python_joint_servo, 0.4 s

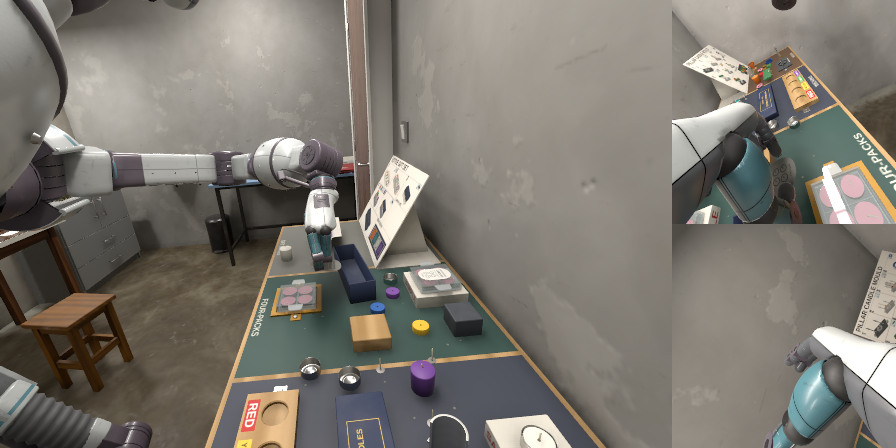R joints 97 57 -31 132 -147 89 -30, 712 -262 559, 85 52 -5, 50 -84 -21, 119, tips 21 -14 152, 30 130 154, 6 130 155. L joints 105 43 -76 101 108 -68 -39, 666 49 116, -9 -2 -100, 6 100 -2, 25, tips 24 -26 134, 25 -90 135, 8 -54 93. Torso joints 420. Camera 609 -574 438, 16 93 -34, 98 -20 -8
right.servo_j([1.694, 0.992, -0.547, 2.303, -2.563, 1.548, -0.523])
right.gripper.move(0.119)
right.move_thumb(0.021, -0.014, 0.152)
right.move_index(0.030, 0.130, 0.154)
right.move_middle(0.006, 0.130, 0.155)
left.servo_j([1.831, 0.753, -1.326, 1.766, 1.892, -1.195, -0.686])
left.gripper.move(0.025)
left.move_thumb(0.024, -0.026, 0.134)
left.move_index(0.025, -0.090, 0.135)
left.move_middle(0.008, -0.054, 0.093)
torso.move(0.420)

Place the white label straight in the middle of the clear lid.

right.servo_j([1.694, 0.991, -0.548, 2.302, -2.564, 1.550, -0.522])
left.servo_j([1.759, 0.878, -1.339, 1.907, 1.880, -1.159, -0.683])
left.gripper.move(0.024)
left.move_thumb(0.024, -0.027, 0.133)
